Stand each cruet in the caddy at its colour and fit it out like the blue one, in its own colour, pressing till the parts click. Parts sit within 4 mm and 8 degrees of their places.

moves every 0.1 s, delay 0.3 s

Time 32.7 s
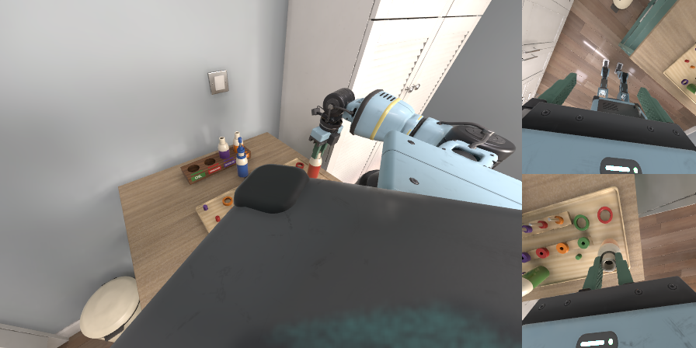C542 R556604395492599511582500557023e606555328 L421540238501600501550499586110e395519173 E440542

R472453504e482483524
R465458505e476486528
R458464506e470492531
R453470507e465493532
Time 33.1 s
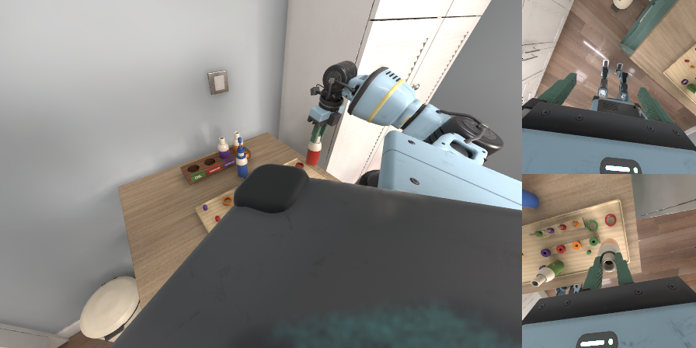C542 R550586396492599511582500558023e602553333 L421540238501600501550499586110e395519173 E440542

R450475508
R449480507
R447484507
R447488507
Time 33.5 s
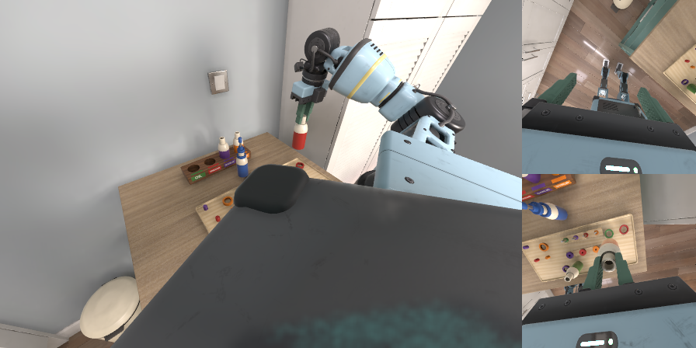C542 R533570398492599511582500558023e590548346 L422540238501600501550499586110e395519173 E440542

R446490508
R445491508
R445491508e452489513
R445491508
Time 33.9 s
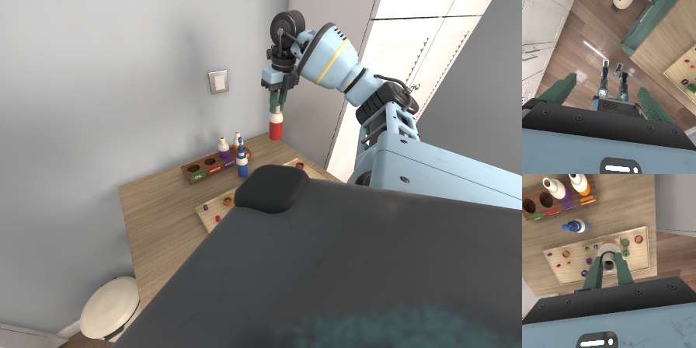C542 R508562402492599511582500558023e566544359 L422540238501600501550499586110e396519173 E440542

R445493507501500501500
R445500507
R446504508
R447510508
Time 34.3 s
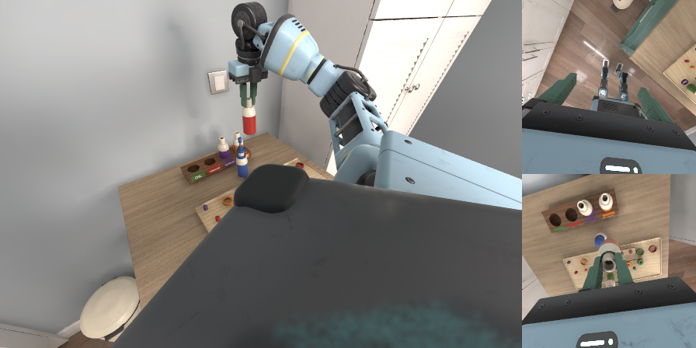C542 R487559405492599511582500558023e550540364 L421540238500600501550499586110e395519173 E440542

R449520507
R454528506
R463537506
R472544505
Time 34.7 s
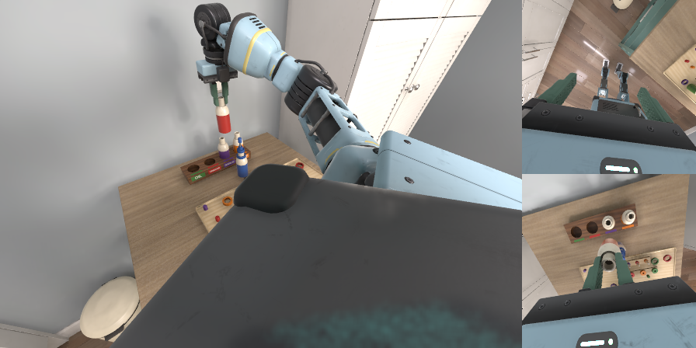C542 R461562408492599510582501558023e522538363 L421540238501600501550499586110e395519173 E440542

R482545504
R490541502
R495533501
R498527500
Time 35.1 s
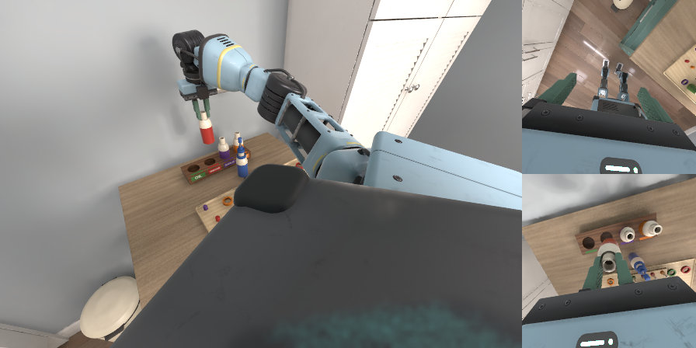C542 R447576410492599511582500558023e512542361 L421540238501600501550499586110e395519173 E440542

R499518500
R500511500
hold
hold
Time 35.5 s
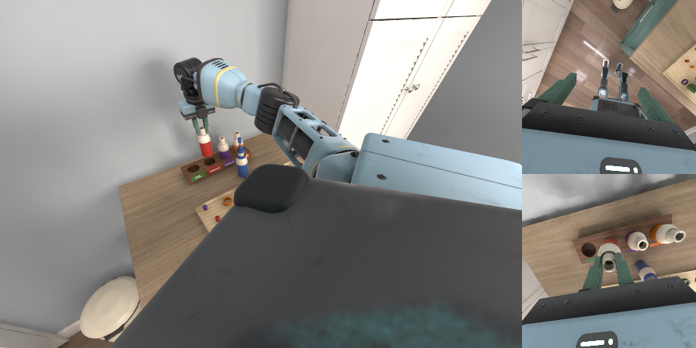C542 R443591411492599511582500558023e510548361 L421540238501600501550499586110e395519173 E440542

hold
hold
hold
R501505499
R501510498
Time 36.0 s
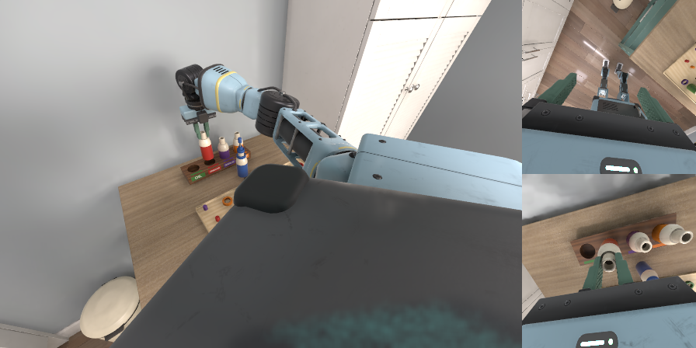C542 R443594411492599511582500558023e510550361 L421540238501600501550499586110e395519173 E440542

R501515498
R501516499
R501517500
R500516500
R500515500
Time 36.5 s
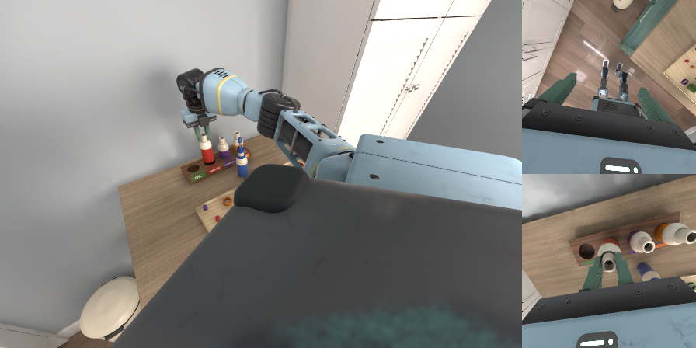C542 R444599410492599511582500558023e512552361 L421540238501600501550499586110e395519173 E440542

R500512500
R500508500
R500505499
hold
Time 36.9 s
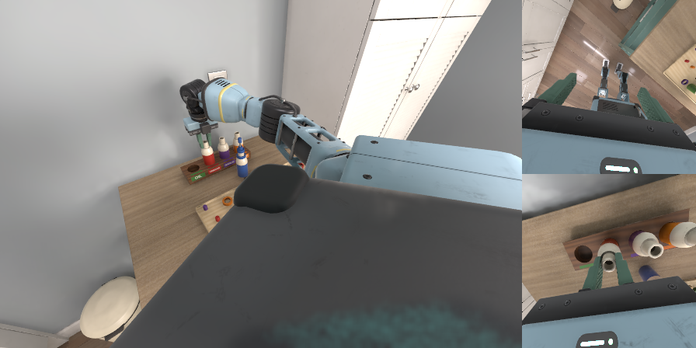C542 R444605411492599511582500557023e512555361 L421540238501600501550499586110e395519173 E440542

R500501500
hold
hold
R500500500
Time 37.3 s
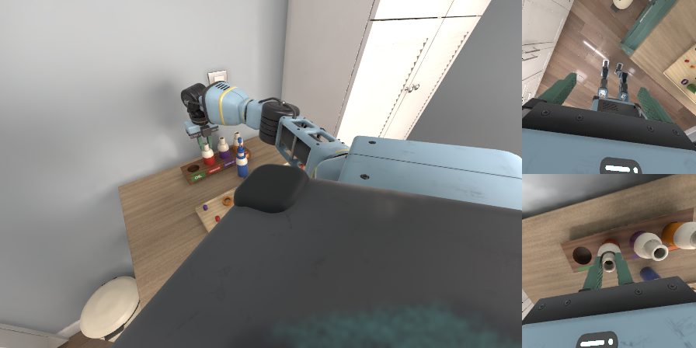C542 R444607411492599512582500557023e512556361 L421540238501600501550499586110e395519173 E440542

R500500500500500500521
hold
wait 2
R500499500
R500493500
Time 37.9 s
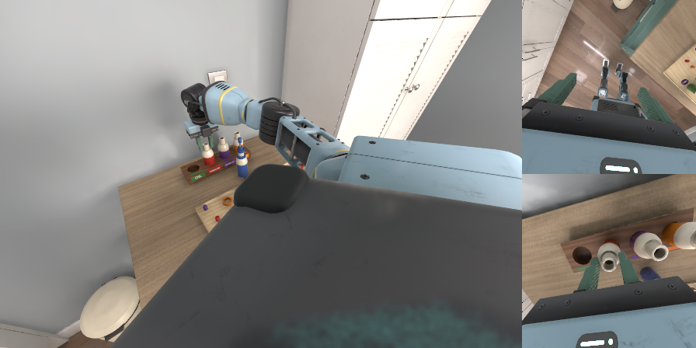C542 R444607411492599511582500557044e512556361 L421540238501600501550499586110e395519173 E440542

R501487500
R504482497
R510482492
R520486482e534494509
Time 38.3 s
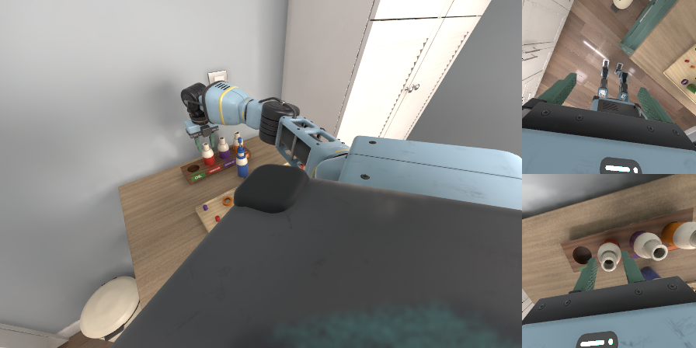C542 R444605411492599511582500558044e512554361 L421540238501600501550499586110e395519173 E440542

R531493474e548496510
R539498468
R542499465
R543500463
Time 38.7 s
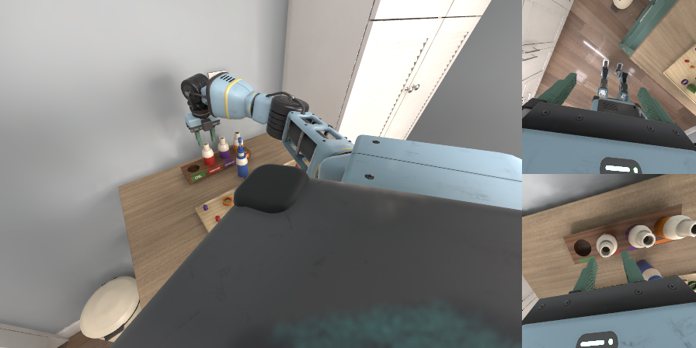C542 R448599407492599512582500557044e520552363 L421540238501600501550499586110e396519173 E440542

R542500463
R543500463
R543500463
R544500463
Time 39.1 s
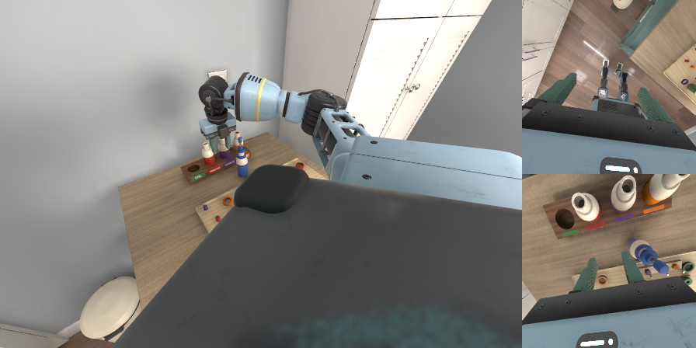C542 R465598392492599512582500557044e543552365 L422540238501600501550499586110e395519173 E440542

R543500463
R542500464
R541500465
R538499467
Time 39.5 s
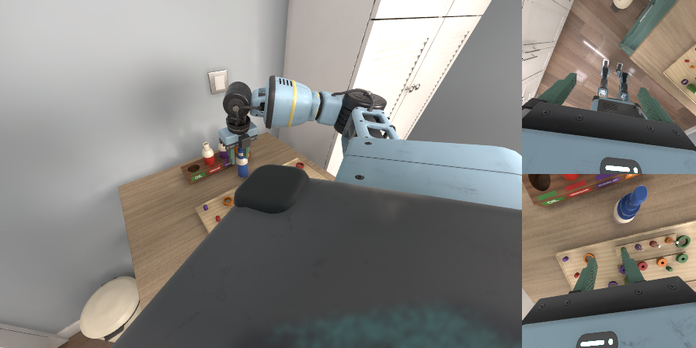C542 R484598377492599513582499557044e564549360 L422540238501600501550499586110e395519173 E440542

R533499472e534493478
R527500477e526496481
R521500482498500500500
R514500488
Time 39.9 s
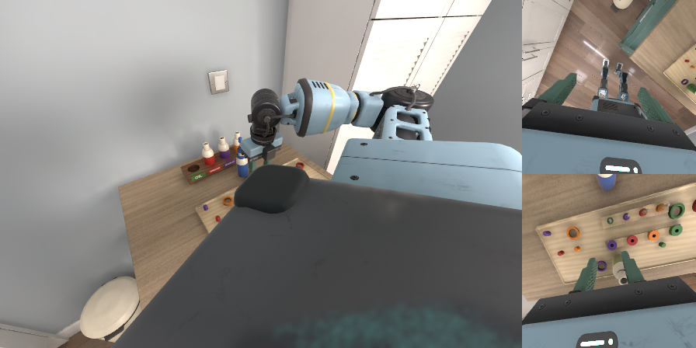C542 R501597362492599513582499557044e582545352 L422540238501600501550499586110e395519173 E440542

R509501492
hold
R501500500
hold
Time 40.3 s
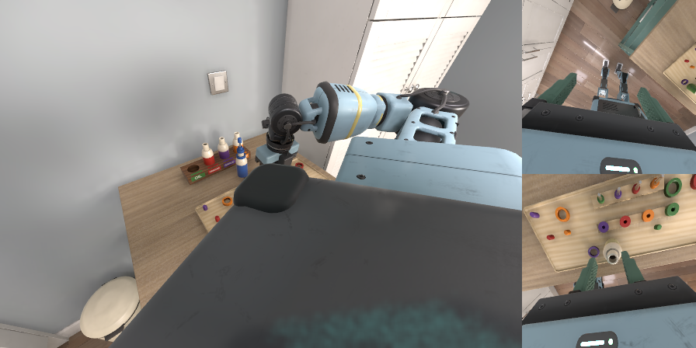C542 R510598354492599511582500557044e591543345 L421540238501600501550499586110e395519173 E440542

R500500500
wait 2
R501504501
R502509501
R502515501
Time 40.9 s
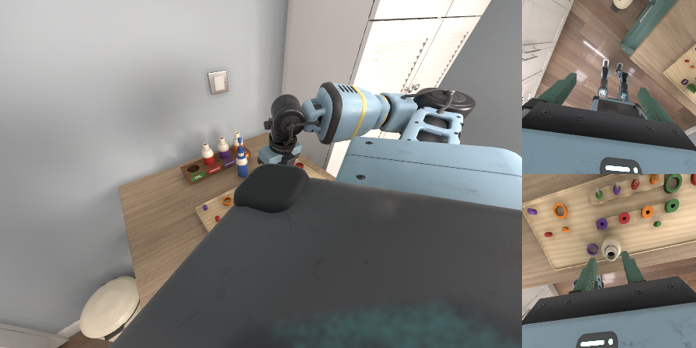C542 R511598353492599511582500557044e592543344 L421540238501600501550499586110e395519173 E440542

R501518501
R501518501
R501514500
R500510499
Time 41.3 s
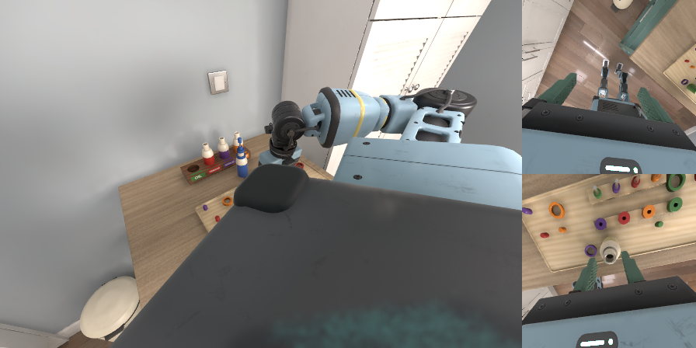C542 R511604354492599511582500557044e592543343 L421540238501600501550499586110e395519173 E440542

R500505500
R500502500
R500501500
R500500500500500500460
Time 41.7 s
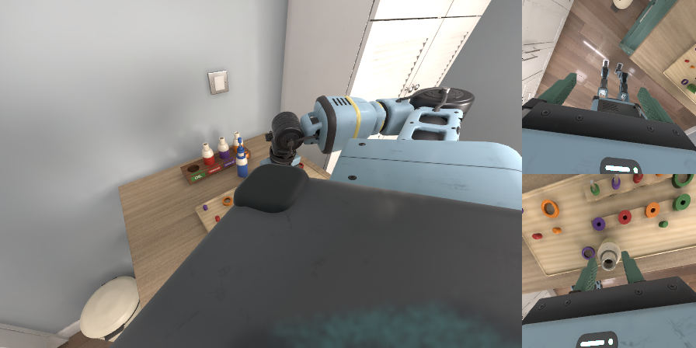C542 R511608354492599511582500558044e592542344 L421540238501600501550499586110e395519173 E440542

R500500500500499500460
R500500500500500500466
hold
hold
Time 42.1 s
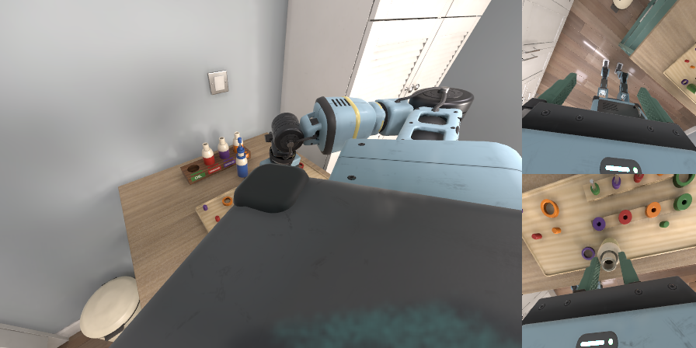C542 R512608354492599511582500558027e592542344 L421540238501600501550499586110e395519173 E440542

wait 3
R500494500
R498486502
R489476507
R478471512501500500500
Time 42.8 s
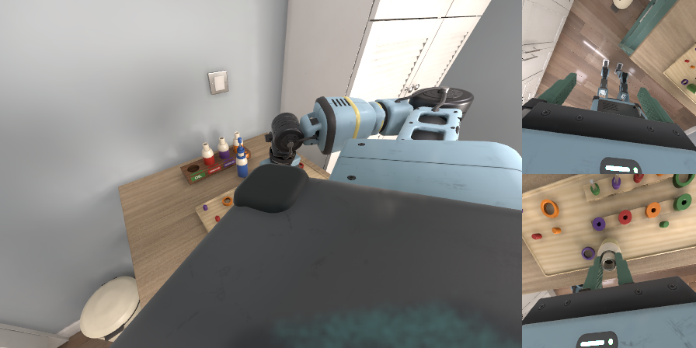C542 R512608354492599511582500558023e592542344 L421540238501600501550499586110e395519173 E440542

R466476519
R456485524
R451493527
R451497527
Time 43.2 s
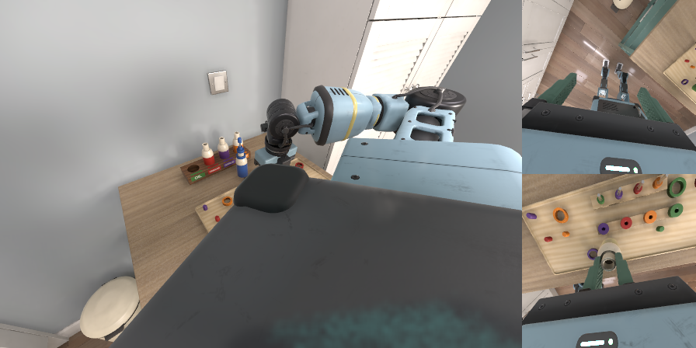C542 R507599356492599511582500558023e588543347 L421540238501600501550499586110e395519173 E440542

R451499527
R450499527
R450500527e448505513
R450499528
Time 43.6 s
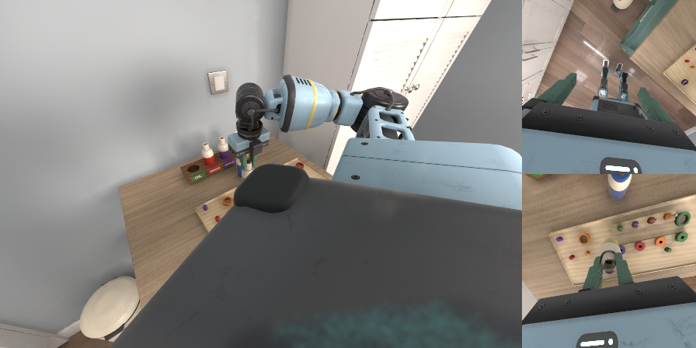C542 R487595367492599511582500558023e568548359 L421540238501600501550499586110e395519173 E440542

R450498528
R451498527
R451499527
R451499527
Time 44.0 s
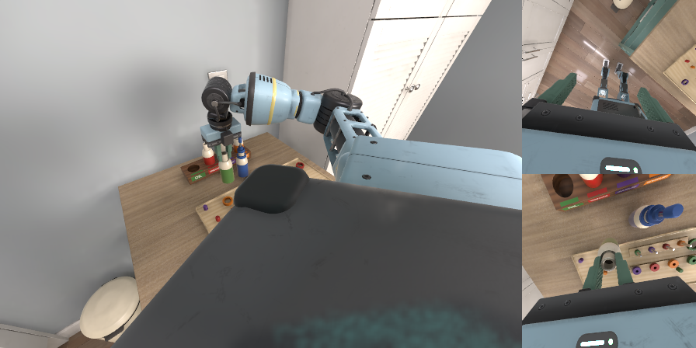C542 R464594380492599510582500558023e541551365 L422540238501600501550499586110e396519173 E440542

R455499525
R461499523
R469498519
R477499515
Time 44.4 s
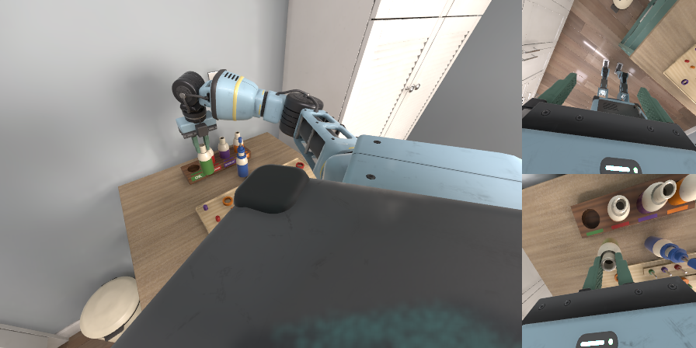C542 R443594391492599510582501558023e518552363 L422540238501600501550499586110e396519173 E440542

R484499511502500500500
R491499507
R496499503
hold
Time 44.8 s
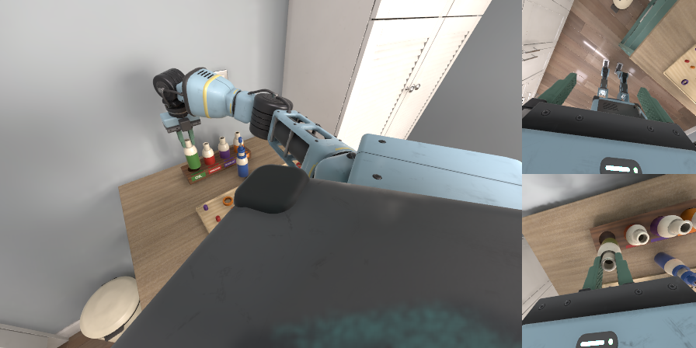C542 R432594397492599510582501558023e505550359 L422540238501600501550499586110e396519173 E440542

hold
hold
hold
R500505499
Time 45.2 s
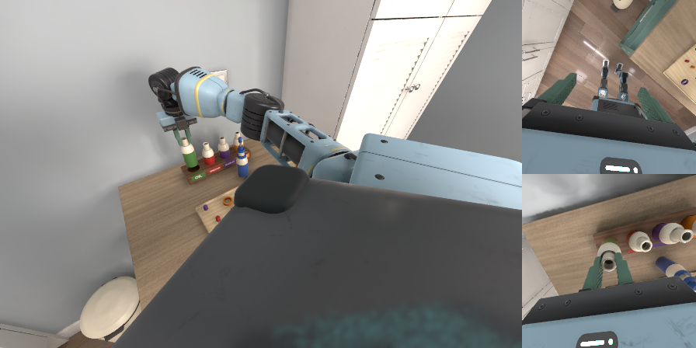C542 R429594399492599512582500558023e501549357 L422540238501600501550499586110e395519173 E440542

R500510499
R500514500
R500516500
R501517500
R501516500
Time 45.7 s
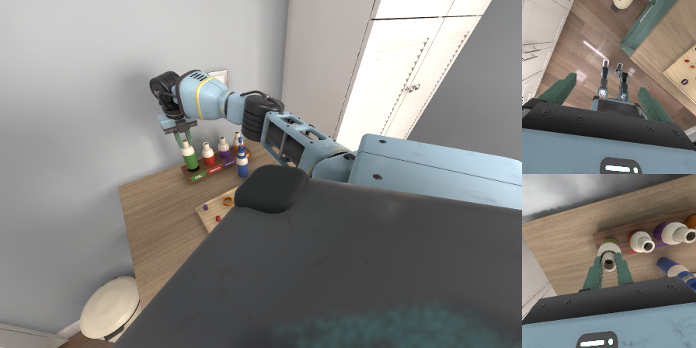C542 R429597399492599512582500558023e501550357 L422540238501600501550499586110e396519173 E440542

R500514500
R500512500
R500508500
R500504500
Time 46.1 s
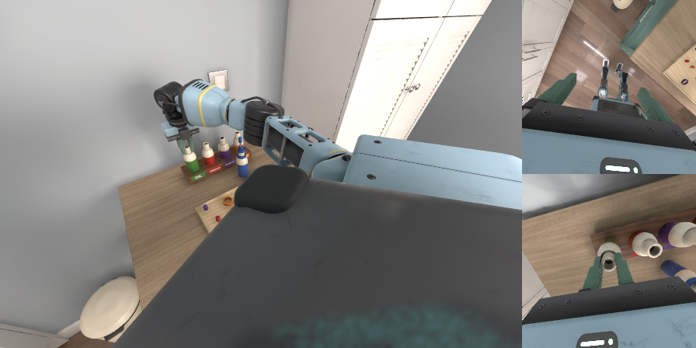C542 R429604399492599512582500558023e502554357 L422540238501600501550499586110e396519173 E440542

R500502499
hold
hold
R500502500
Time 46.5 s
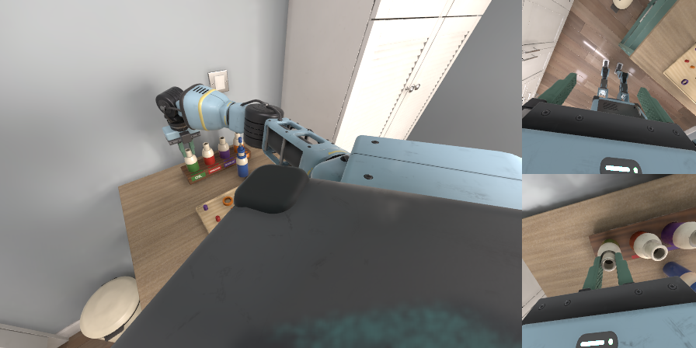C542 R429607399492599512582500557023e502555357 L422540238501600501550499586110e395519173 E440542

hold
R500501500
R500500500499500500521
hold
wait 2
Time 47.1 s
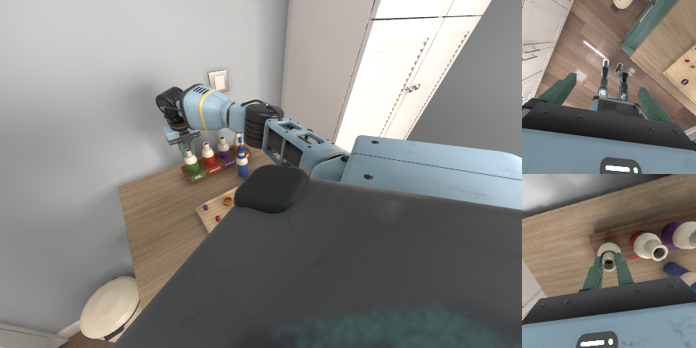C542 R429607399492599512582500558023e502555357 L422540238501600501550499586110e395519173 E440542

R500498500500500500508
R500494500
R500488499
R503485497
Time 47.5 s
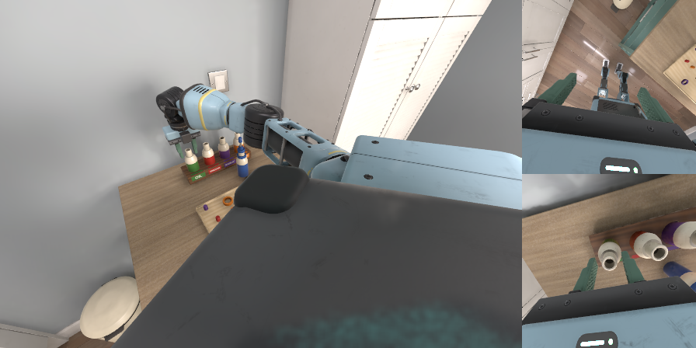C542 R429606399492599511582500557051e502555357 L422540238501600501550499586110e396519173 E440542

R507486494
R516497486
R524509477501499501500
R532519471
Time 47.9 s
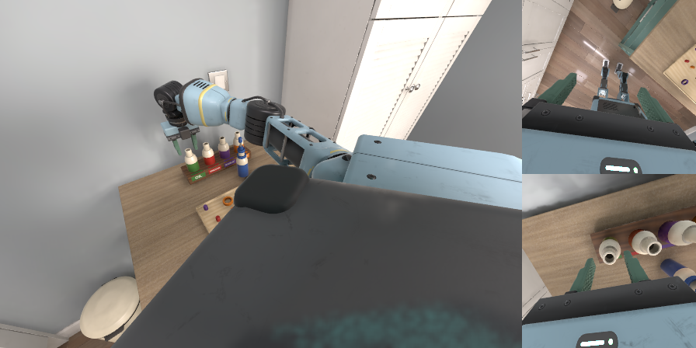C542 R431601398492599511582500557052e504553358 L422540238501600501550499586110e396519173 E440542

R535522467e547507510
R536524465
R536525465500500501500
R536525466
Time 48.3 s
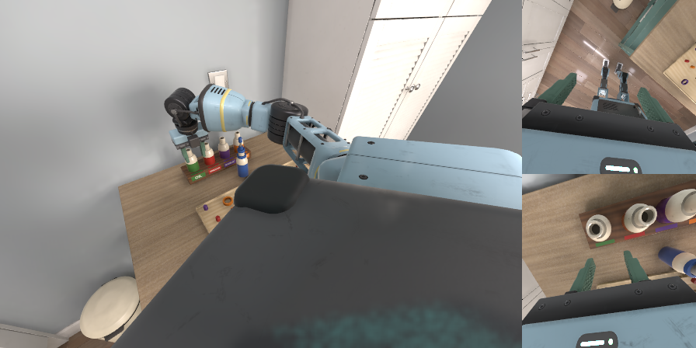C542 R441606388491599513581500558052e518556362 L422540238501600501550499586110e395519173 E440542

R535523467
R531521470500500500500
R527519474
R522515479
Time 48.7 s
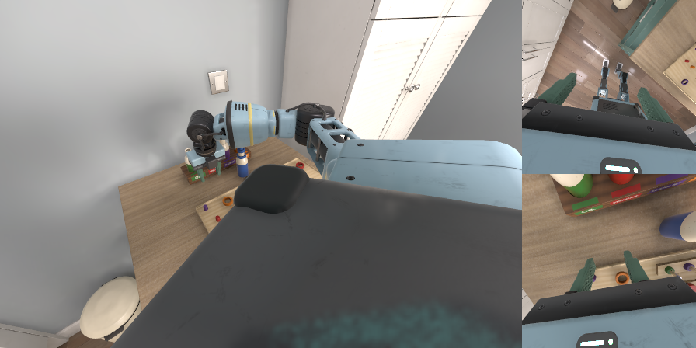C542 R457617372490599514581500558052e540559364 L421540238501600501550499586110e395519173 E440542

R517511484
R511508489
R507505494
hold
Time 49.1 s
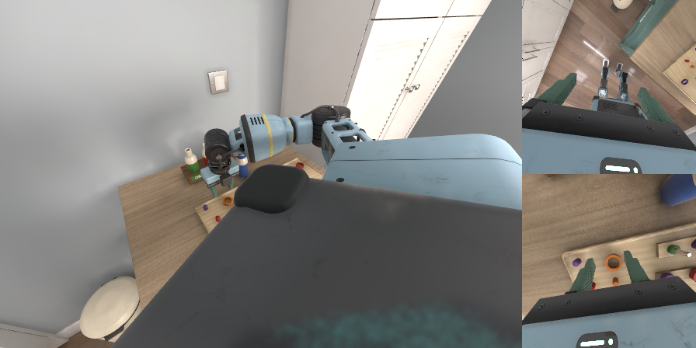C542 R467624363490598514581500558052e548559363 L421540238501600501550499586110e395519173 E440542

hold
R500500500
hold
hold
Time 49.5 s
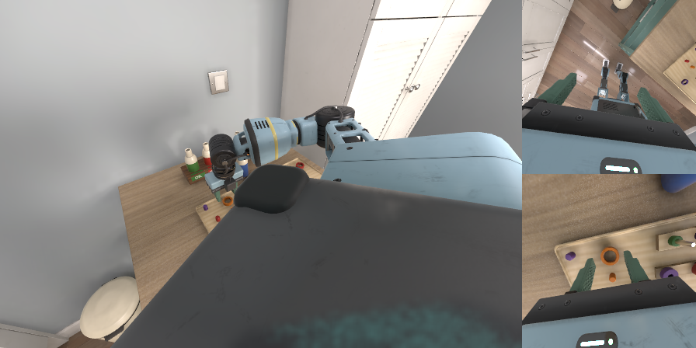C542 R469625361490598514581500558052e550559363 L421540238501600501550499586110e395519173 E440542

R500505500
R500511500
R501515500
R501515499
R500511499
R500507500
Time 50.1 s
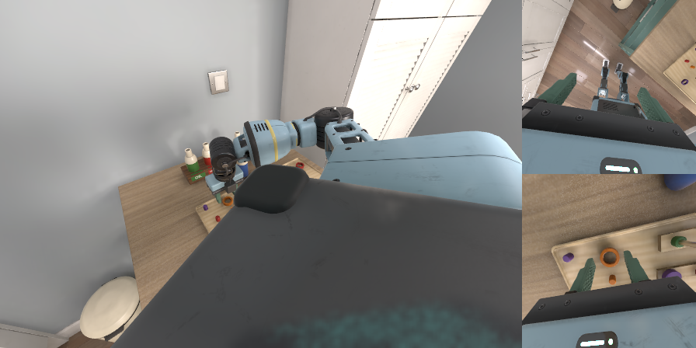C542 R469629361490599514581500558052e550561363 L422540238501600501550499586110e395519173 E440542

R500503500
hold
R500500500500500501460
R500500500500500500460
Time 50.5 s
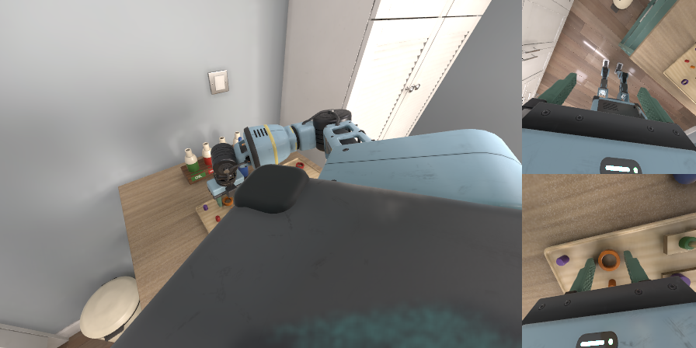C542 R469632361490599514581500558052e549562363 L422540238501600501550499586110e395519173 E440542

R500500500500500500460
R499500500500500500490
R500500500500500500490
R500500500500500500490
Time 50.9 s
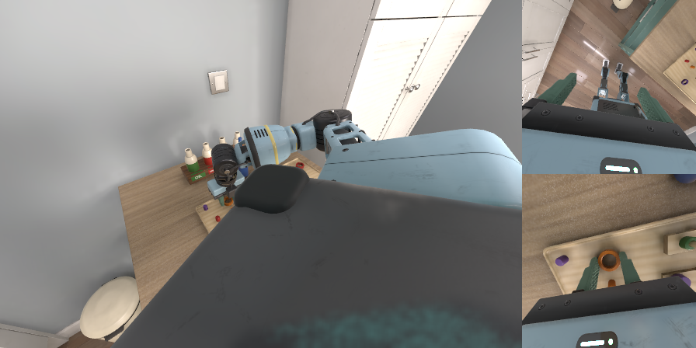C542 R469632361490598514581500558036e549562363 L422540238501600501550499586110e395519173 E440542

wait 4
R500494500
R500485501
R500472502500501500500
R500461503500502500500e503485501
R500452506500502500500
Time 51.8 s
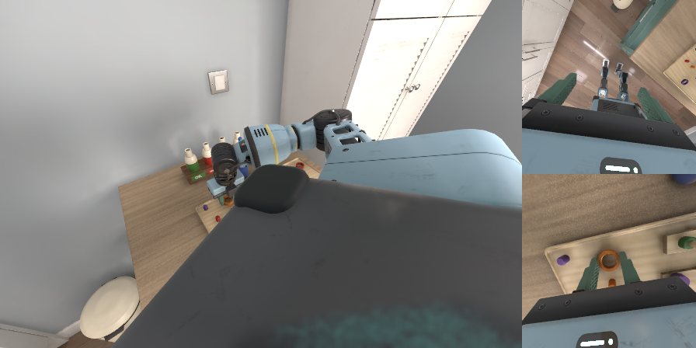C542 R469631361490598514581500558036e549562363 L422540238501600501550499586110e395519173 E440542

R501448509500503500500
R501450514500503499500
R501449521500503499500
R501453529500503500500
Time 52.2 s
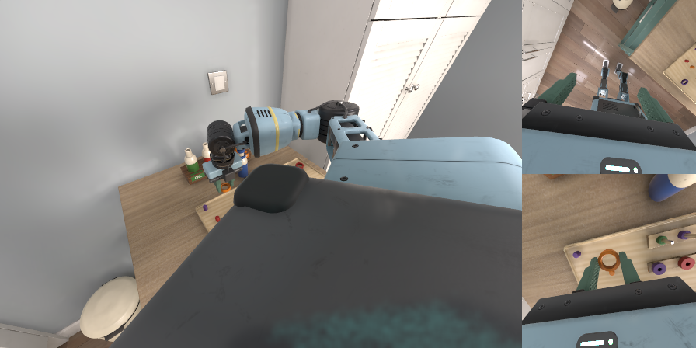C542 R469613363490598515583500556036e551556364 L421540238501600501550499586110e395519173 E440542

R502460535500503500500
R502469543501503500500
R502477549501503500500
R503487553
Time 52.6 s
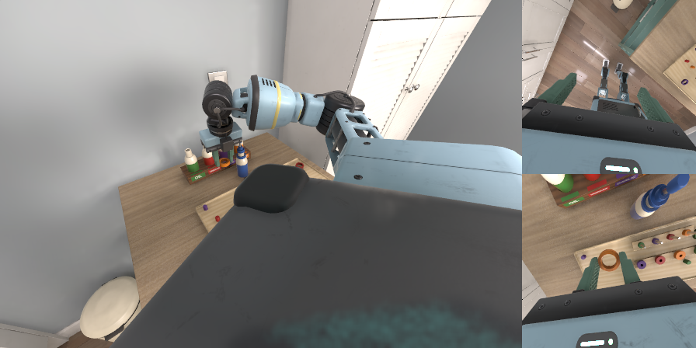C542 R470592373491598514585500552036e551552364 L421540238501600501550499586110e395519173 E440542

R503494554501502500500
R503499554501503500500e485496502
R502501555501503500500
R503503556501503500500
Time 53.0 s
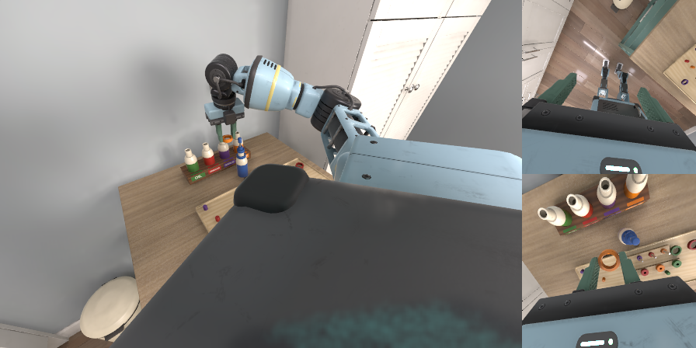C542 R471584394491599514587501549036e548550364 L421540238501600501550499586110e395519173 E440542

R503505554501503499500
R502508548501503500500
R501512541502502500500
R502516529
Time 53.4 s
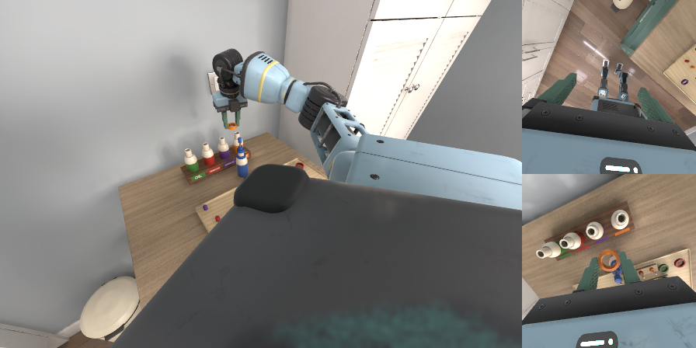C542 R473585420492599514589501545036e536548365 L421540238501600501550499586110e395519173 E440542

R501518518
R500515509
R499510504
R500504501
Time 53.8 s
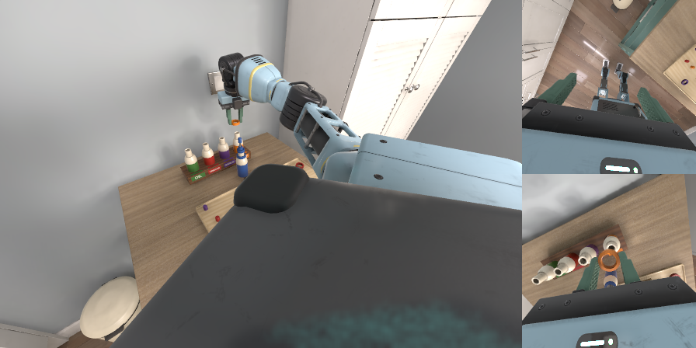C542 R474591432492599515590500543036e526548364 L421540238501600501550499586110e395519173 E440542

R500502500
hold
hold
hold
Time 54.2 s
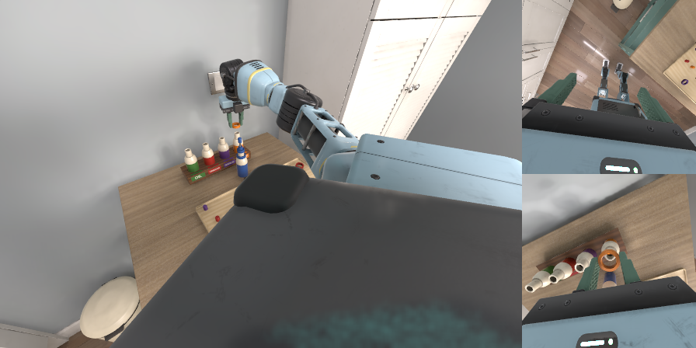C542 R474593433492598516590500543036e525549364 L421540238501600501550499586110e395519173 E440542

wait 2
R501505499
R501511499
R501516499
R500518499
R500518500
R500517500
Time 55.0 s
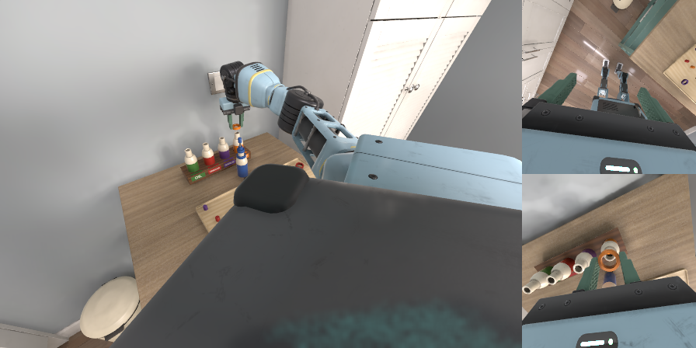C542 R474597433493598516590500543036e526551364 L421540238501600501550499586110e395519173 E440542

R500515500
R500512500
R500508500
R500505500
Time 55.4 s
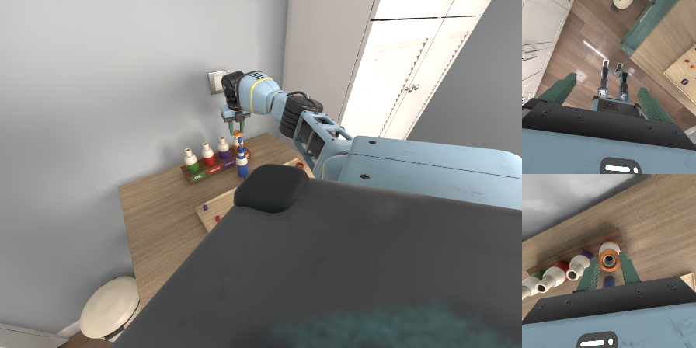C542 R474603433493598516590500543036e526554364 L421540238501600501550499586110e395519173 E440542

hold
R500501499
hold
R500501500
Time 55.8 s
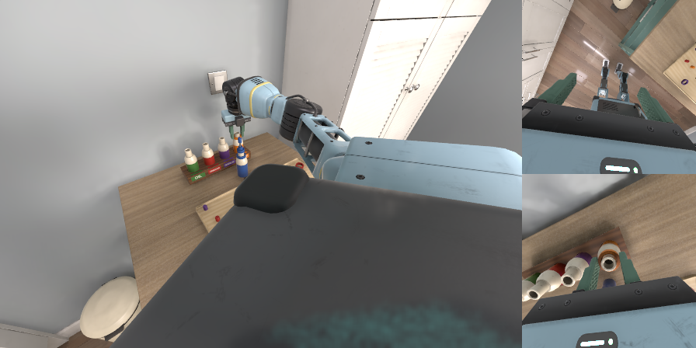C542 R474607433492598516590500543036e526555364 L421540238501600501550499586110e395519173 E440542

hold
R500501500499500500516
hold
hold
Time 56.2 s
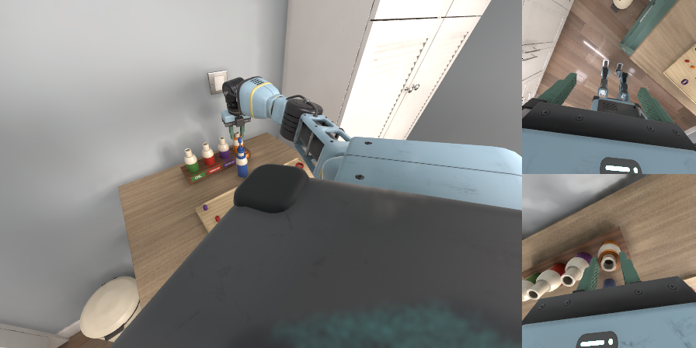C542 R474607433492598516590500543036e527555364 L421540238501600501550499586110e395519173 E440542

hold
R500498500
R500494500
R500488500
